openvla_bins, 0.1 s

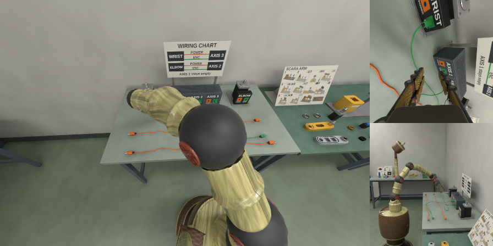R -119 -104 786, 30 -1 95, 23 -97 -8, 42. Camera 702, 0 -60 -80

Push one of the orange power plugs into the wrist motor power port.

115 130 125 118 117 125 81
